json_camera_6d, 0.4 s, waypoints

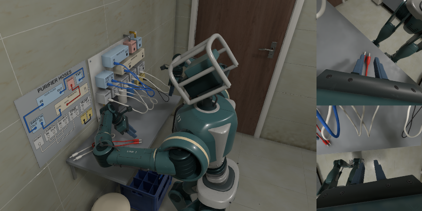R 77 -77 1395, -17 79 59, 26 -54 80, 28. L -132 154 1295, 59 61 54, 17 55 -82, 28. Base. Camera 1763, 1 -83 -56
{"right": {"position": [0.077, -0.077, 1.395], "rotation": [-0.950, -0.292, 0.109, 0.259, -0.545, 0.797], "gripper": 0.028}, "left": {"position": [-0.132, 0.154, 1.295], "rotation": [0.790, -0.572, -0.220, 0.173, 0.553, -0.815], "gripper": 0.028}, "base": [0.000, 0.000, 0.000]}

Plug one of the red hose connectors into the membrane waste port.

{"right": {"position": [0.076, -0.077, 1.395], "rotation": [-0.950, -0.292, 0.110, 0.259, -0.545, 0.797], "gripper": 0.028}, "left": {"position": [-0.130, 0.192, 1.316], "rotation": [0.766, -0.600, -0.231, 0.187, 0.551, -0.813], "gripper": 0.028}, "base": [0.000, 0.000, 0.000]}
